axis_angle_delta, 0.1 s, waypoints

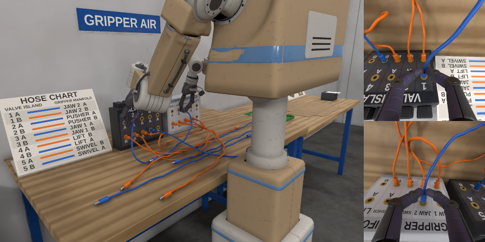R 548 -172 133, 32 1 -95, -3 100 0, 3, tips 0 -10 147, 0 9 147. L 543 155 142, 47 2 -88, -4 100 0, 2, tips 0 9 147, 0 -9 147. Base. Camera -352 692 416, 70 -66 -27, -69 -73 -3

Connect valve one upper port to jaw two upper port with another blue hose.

right position: 0.1 0.0 0.0; rotation: -0.03 -0.85 -0.52 0.9; gripper: 0.0; thumb: 0.0 0.8 -0.3; index: 0.0 -1.0 -0.4
left position: 0.1 -0.1 -0.2; rotation: -0.88 -0.41 -0.23 0.2; gripper: 0.0; thumb: 0.0 -0.7 -0.4; index: 0.0 1.0 -0.5
base: 0.0 0.0 0.0
